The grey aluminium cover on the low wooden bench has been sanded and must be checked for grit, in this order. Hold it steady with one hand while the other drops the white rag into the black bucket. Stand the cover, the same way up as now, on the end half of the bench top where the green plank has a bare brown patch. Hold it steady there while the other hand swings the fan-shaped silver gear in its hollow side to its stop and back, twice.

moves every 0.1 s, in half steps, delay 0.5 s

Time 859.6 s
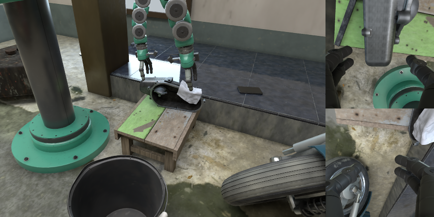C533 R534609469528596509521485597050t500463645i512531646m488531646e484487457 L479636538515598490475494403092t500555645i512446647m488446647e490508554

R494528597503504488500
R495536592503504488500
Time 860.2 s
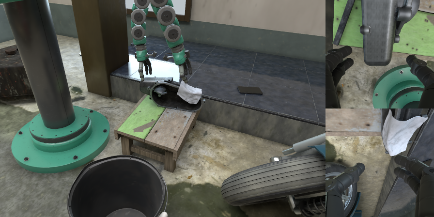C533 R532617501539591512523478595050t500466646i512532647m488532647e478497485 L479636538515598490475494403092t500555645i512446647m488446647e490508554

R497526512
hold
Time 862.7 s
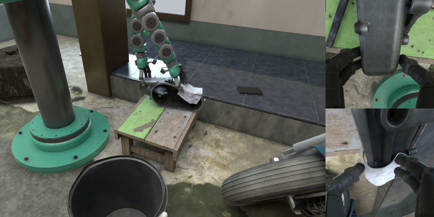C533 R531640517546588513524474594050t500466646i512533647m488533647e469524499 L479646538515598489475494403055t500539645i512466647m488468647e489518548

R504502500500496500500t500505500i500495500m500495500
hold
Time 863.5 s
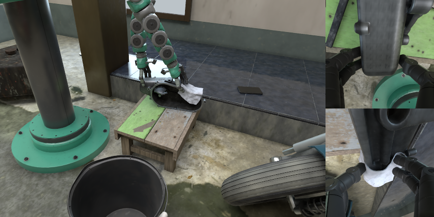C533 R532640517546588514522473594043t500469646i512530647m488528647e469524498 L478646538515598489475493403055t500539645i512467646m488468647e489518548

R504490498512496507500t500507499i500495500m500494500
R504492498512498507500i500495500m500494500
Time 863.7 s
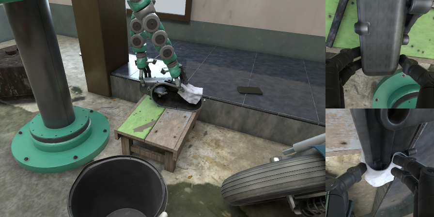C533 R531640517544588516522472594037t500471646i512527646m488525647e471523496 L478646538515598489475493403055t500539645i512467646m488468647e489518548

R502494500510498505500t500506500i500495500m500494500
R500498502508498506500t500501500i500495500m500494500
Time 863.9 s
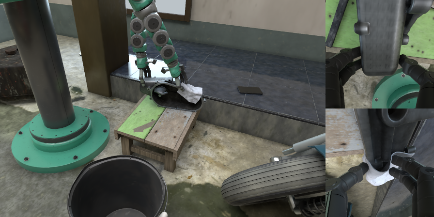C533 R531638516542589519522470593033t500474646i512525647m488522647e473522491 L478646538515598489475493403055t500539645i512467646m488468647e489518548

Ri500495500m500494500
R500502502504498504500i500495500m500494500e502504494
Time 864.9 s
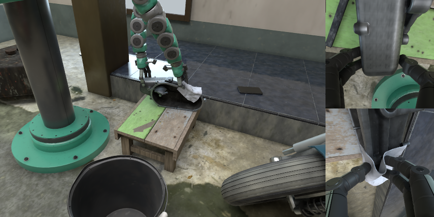C533 R532636517535589529522462590015t500476646i512513647m488505647e476522478 L479646538515598489476493403055t500539645i512466646m488468647e489518548

R502464508i500495499
R503452510t500505499i500496499m500497499
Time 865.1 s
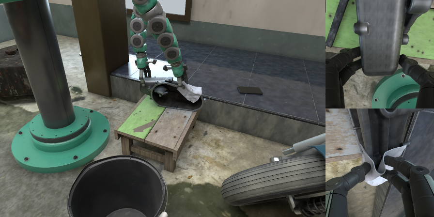C533 R532636516535589529522462590014t500477646i512513646m488502647e477522478 L479646538515598489476493403055t500539645i512466646m488468647e489518548

R503446510
R504450508t500503499i500498499
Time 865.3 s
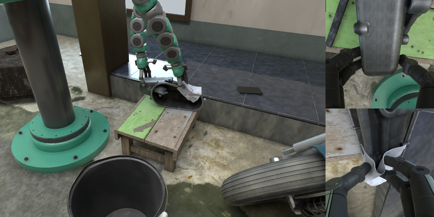C533 R532636517535589529522462590010t500479645i512511646m488501646e477521478 L479646538515598489476493403055t500539645i512466646m488468647e489518548

R502462508i500498500m500498500
R502480504m500497500
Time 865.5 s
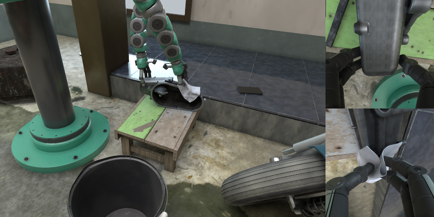C533 R532632518535589529522462590002t500484644i512507645m488500644e477518479 L479646538515598489476493403055t500539645i512466646m488468647e489518548

hold
Rt500502500m500497499
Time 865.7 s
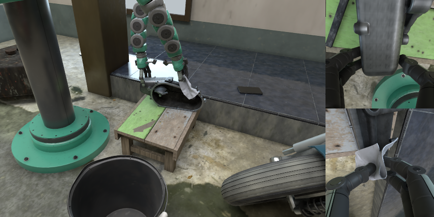C533 R532626519535589529522462590000t500486644i512505645m488499644e478511480 L479646538515598489475493403055t500539645i512466646m488468647e489518548

Rt500503500i500499500
hold
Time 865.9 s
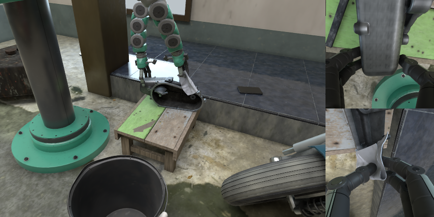C533 R533621520535589529522462590000t500487643i512505644m488499645e478507481 L479646538515598489475493403055t500539645i512466646m488468647e489518548

Ri500499500m500496499
Rt500503499i500498500
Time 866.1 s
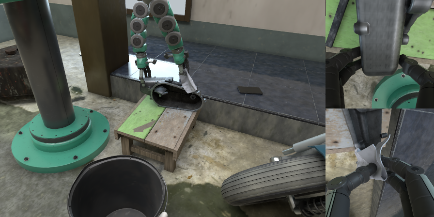C533 R533621520535589529522462590000t500487643i512504645m488499645e478506481 L479646538515598489475493403055t500539645i512466646m488468647e489518548

Rm500495498
Rt500504499
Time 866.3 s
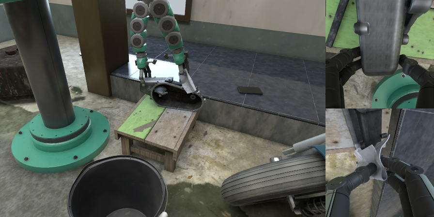C533 R533621520535589529522462590000t500487644i512504645m488499645e478506481 L479646538515598489475493403055t500539645i512466646m488468647e489518548

hold
hold
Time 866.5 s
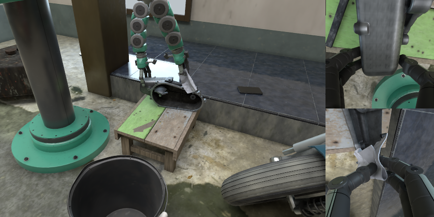C533 R533621520535589529522462590000t500487644i512503645m488499646e478506481 L479646538515598489475493403055t500539645i512466646m488468647e489518548

R489490487500504502500i500499500
R478478469498506504500
R467468452498508504500t500505498i500498499
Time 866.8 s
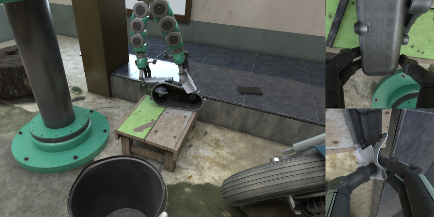C533 R533621520535589529522462590000t500487644i512502645m488499646e478506481 L479646538515598489475493403055t500539645i512466646m488468647e489518548

R458460438500512506500t500507498i500497499m500493497
R453460423498514508500t500508497i500496498m500492496
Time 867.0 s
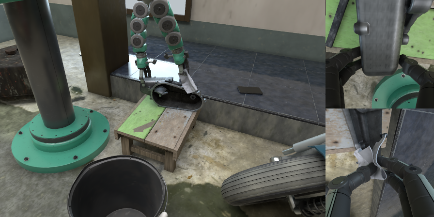C533 R532621519535589529522462590000t500488644i512502645m488499646e478506481 L479646538515598489475493403055t500539645i512466646m488468647e489518548

R451468413499516510500t500510496i500495498m500491496
R454480404499516510500t500511495i500493497m500489495
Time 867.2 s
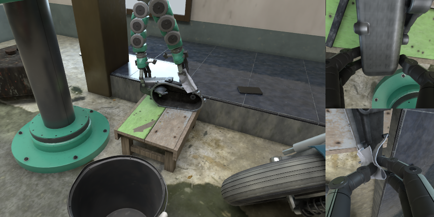C533 R530619516534590528525463589000t500488644i512501645m488499646e478503479 L479646538515598489475493403055t500539645i512466646m488468647e489518548

R456492404499518510500t500513494i500492496m500488494
R460502402499520512500
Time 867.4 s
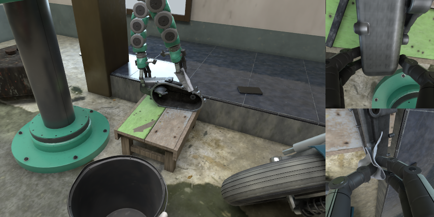C533 R526614509534590526529463588000t500488644i512501645m488499646e476496475 L479646538515598489475493403055t500539645i512466646m488468647e489518548

R462506400499520512500
R464506398499518510500
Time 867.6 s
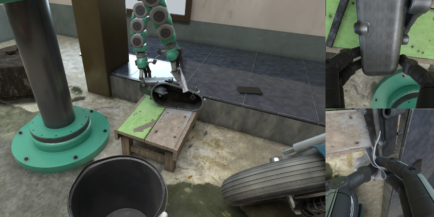C533 R520611500533591523536465587000t500488644i512501645m488499646e472491469 L479646538515598489475493403055t500539645i512466646m488468647e489518548

R464506398499518510500t500508497i500496498m500492496
R464508400499520510500t500504499i500499500m500495498
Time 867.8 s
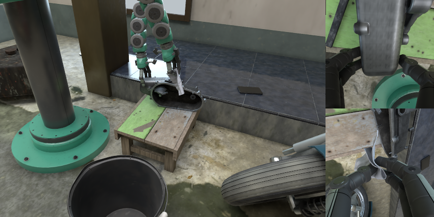C533 R516610489532593521543467584000t500488644i512500645m488499646e469488462 L479646538515598489475493403055t500539645i512466646m488468647e489518548

R464508400499520510500e493494446
R464508400499520510500t500504498m500495497e499490450
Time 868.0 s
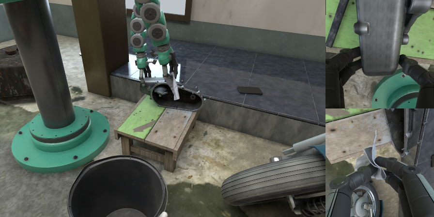C533 R511610478529594518551469581000t500489644i512500645m488499646e467487455 L479646538515598489475493403055t500539645i512466646m488468647e489518548

R464506402497520510500t500506497i500497498m500494496
R464506400497520512500t500508497i500495498m500492496
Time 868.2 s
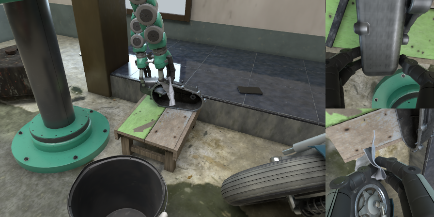C533 R508611466527595515557471577000t500489644i512500645m488499646e465487447 L479646538515598489475493403055t500539645i512466646m488468647e489518548

R462506398497520512500t500509496i500494497m500491495e509492443
R462508400497518510500t500508497i500496498m500492496e511494443
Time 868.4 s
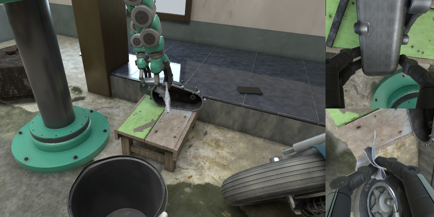C533 R503612452524596512565475571000t500488645i512501645m488499647e463487441 L479646538515598489475493403055t500539645i512466646m488468647e489518548

R464506400497518510500t500509496i500495497m500491495
R466506400497520510500t500511495i500493497m500490495
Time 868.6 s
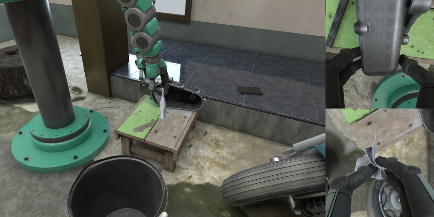C533 R500613444522597510570477568000t500489644i512501645m488499646e463486435 L479646538515598489475493403055t500539645i512466646m488468647e489518548

R464506400497520510500t500512494i500492496m500489494
R462506400497520510500t500513494m500488494
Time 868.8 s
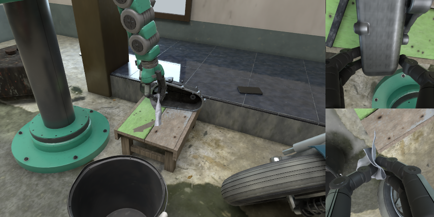C533 R496614433518598508576481562000t500489644i512501645m488499646e463485428 L479646538515598489475493403055t500539645i512466646m488468647e489518548

R462506400497520510500i500492496e505500416
R464510402497520510500e495506414
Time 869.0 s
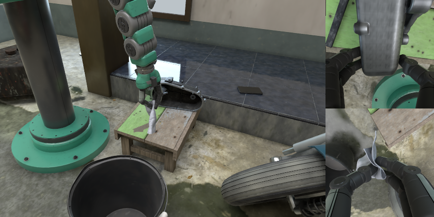C533 R492615422516599506581484557000t500489644i512501645m488499646e464485421 L479646538515598489475493403055t500539645i512466646m488468647e489518548

R466516402497518510500t500510496i500493497m500490495e489514414
R465528406496516508500t500512494i500492496m500489494
